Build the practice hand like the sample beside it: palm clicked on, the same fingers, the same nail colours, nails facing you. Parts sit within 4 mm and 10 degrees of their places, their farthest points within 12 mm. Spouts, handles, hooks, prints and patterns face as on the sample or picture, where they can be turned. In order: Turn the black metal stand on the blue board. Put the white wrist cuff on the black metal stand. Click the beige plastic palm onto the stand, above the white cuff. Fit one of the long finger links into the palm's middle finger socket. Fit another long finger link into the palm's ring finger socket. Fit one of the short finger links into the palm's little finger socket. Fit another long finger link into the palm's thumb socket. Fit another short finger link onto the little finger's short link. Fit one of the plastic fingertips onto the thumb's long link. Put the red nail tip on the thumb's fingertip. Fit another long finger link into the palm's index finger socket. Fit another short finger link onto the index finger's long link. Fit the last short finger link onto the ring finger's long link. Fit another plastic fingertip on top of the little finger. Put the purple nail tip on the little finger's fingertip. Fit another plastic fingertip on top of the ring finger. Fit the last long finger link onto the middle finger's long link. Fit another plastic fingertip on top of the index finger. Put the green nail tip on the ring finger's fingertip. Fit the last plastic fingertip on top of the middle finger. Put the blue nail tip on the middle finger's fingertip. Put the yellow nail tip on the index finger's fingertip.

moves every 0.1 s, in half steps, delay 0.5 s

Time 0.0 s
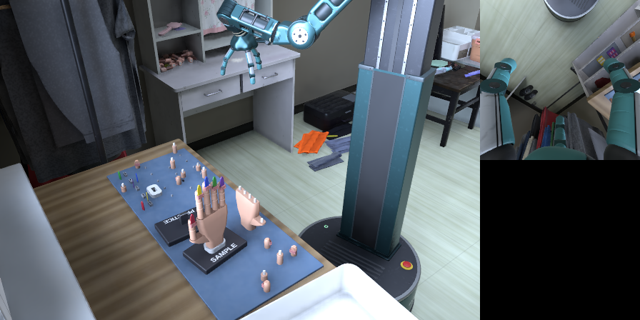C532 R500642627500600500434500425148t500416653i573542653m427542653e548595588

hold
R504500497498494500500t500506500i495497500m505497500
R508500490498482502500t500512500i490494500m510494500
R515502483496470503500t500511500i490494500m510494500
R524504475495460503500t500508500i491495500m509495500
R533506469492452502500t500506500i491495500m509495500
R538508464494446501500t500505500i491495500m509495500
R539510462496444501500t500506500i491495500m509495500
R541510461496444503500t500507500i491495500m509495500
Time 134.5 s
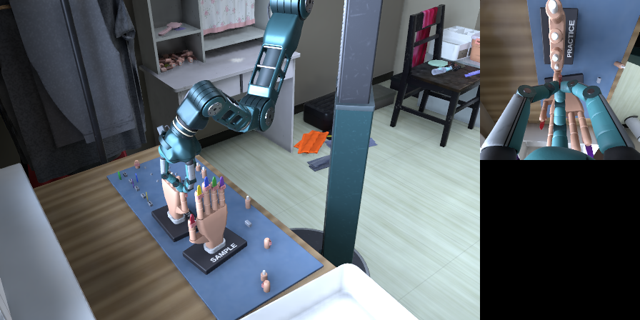C532 R461654465500600499599501510000t500492652i506504651m496502651e507630516

R500480500t500492501i508504501m491505501
R502462502t500494501i506503501
R512448508m495503501
R528446517498500500500
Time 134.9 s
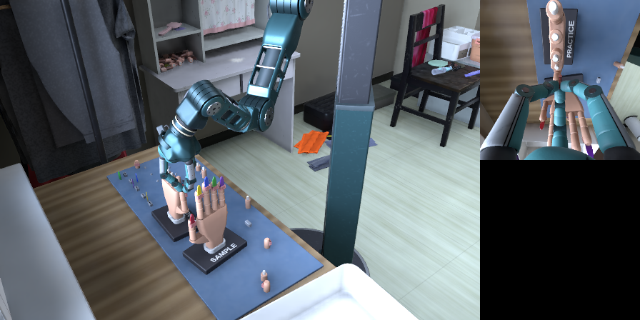C532 R461654465500600500599500510002t500489652i508505651m494503651e507630516

R552470537495502503500
R574502553491502508500
R581526557489502508500
R576542556491502504500
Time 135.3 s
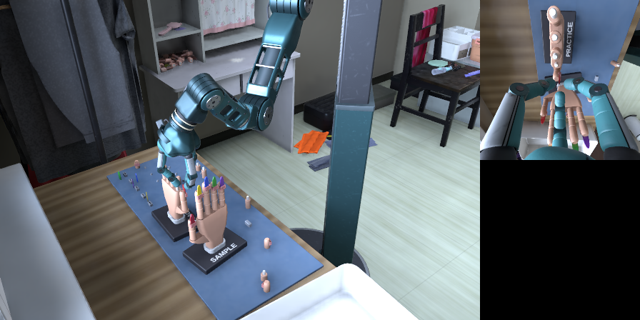C532 R461648466500600500599500510018t500482653i515509652m486508652e506629515

R569556551
R564564544504502497500
R559570539509502494500
R554572538511502492500
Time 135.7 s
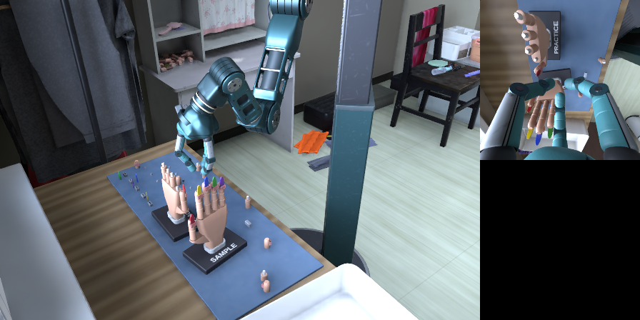C532 R473644474496600494599505509020t500481653i515509652m484509652e512633518

R547570533511502494500
R540562527509502494500
R529550521
R519540513
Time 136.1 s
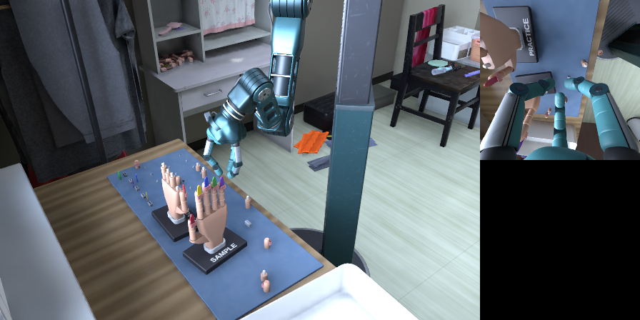C532 R488656484495600493600505508020t500481653i515509652m484509652e523644533

R509528506
R502516502
R500506500
R500502500
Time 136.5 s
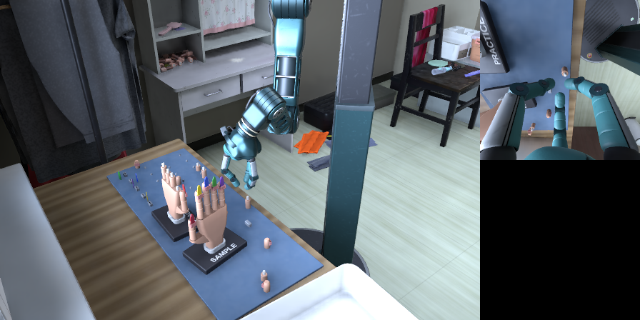C532 R498671491500600500600500506020t500481653i515509652m484509652e530649545

hold
hold
hold
R500512500
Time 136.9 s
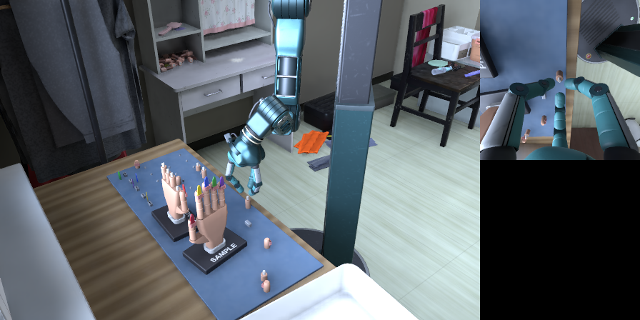C532 R500676492500600500600500506020t500481653i515509652m484509652e531650549

R498522498
R498526498
R500524500
R500518500
R500512500
hold
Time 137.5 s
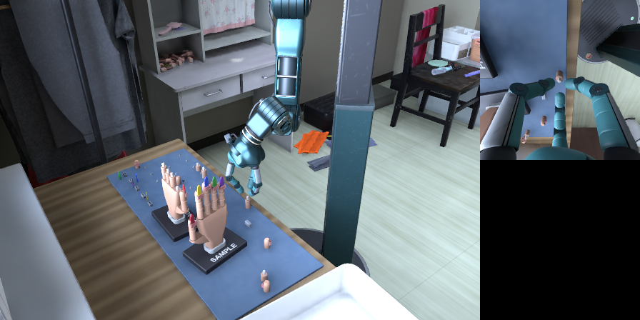C532 R500677492500600500600500506020t500481653i515509652m484509652e531650550

hold
hold
hold
hold
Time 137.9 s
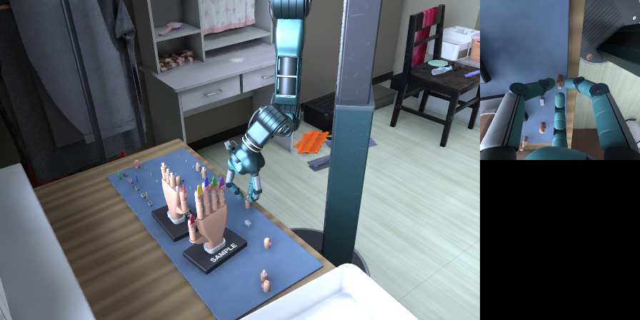C532 R500682492500600500600500506020t500481653i515509652m484509652e532651552

Rt500506499i496498500m504498500
hold
R500500500502500500500t500505500i496498500m504498500
Rt500504500i496498500m504498500
Rt500504500i496498500m504498500
Rt500505500i496497500m504498500
Rt500502500i498499500m504497500
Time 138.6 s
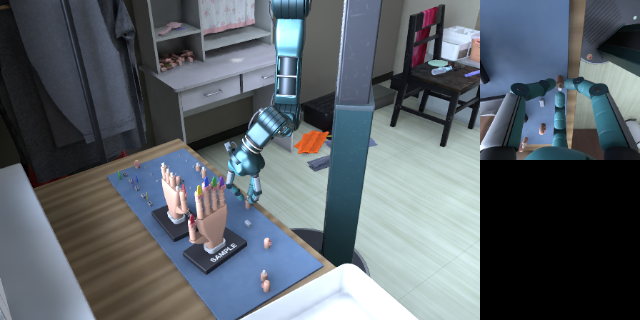C532 R500683492500600500600500506015t500485652i514508652m486508652e532651552

Rt500502498i496498497m504498497
Rt500505496i492495494m508495494
Rt500508495i488493493m511494493
Ri490494494m510494494
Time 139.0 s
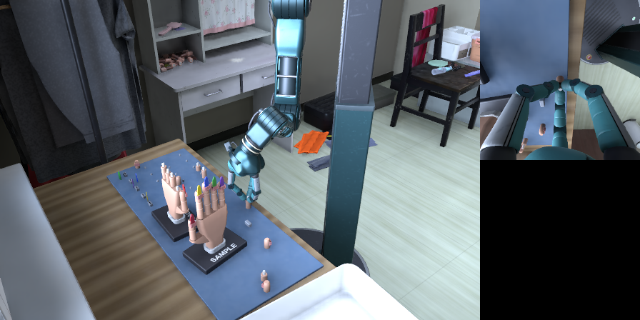C532 R500683492500600501600500506006t500490652i510506653m490506653e532651552

hold
hold
R500480500
R498458498
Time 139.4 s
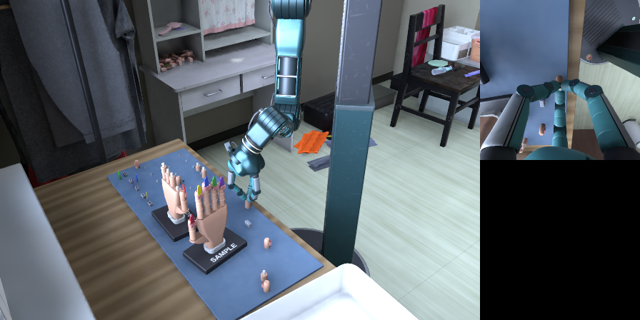C532 R500683492500600501600500506003t500491652i509505652m491505652e532651552

R484438493498504502500
R469426486495510503500
R455420480485514507500
R444420474478514511500
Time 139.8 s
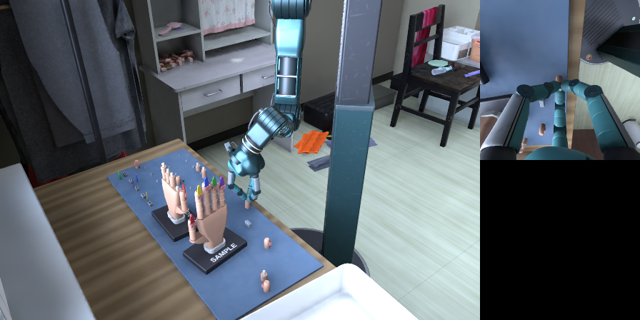C532 R500682492500600501600500506003t500491651i508505652m491505652e532651552

R438422474478516513500
R433424470482516512500
R430430467487516509500
R423440462493516505500
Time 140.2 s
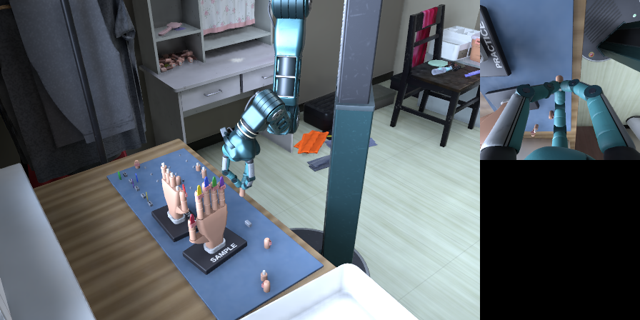C532 R495668490498600497600502501003t500491651i508505652m491505652e530649545

R414456458500516498500
R410468457507516493500
R421480463514514489500
R439492469518510486500
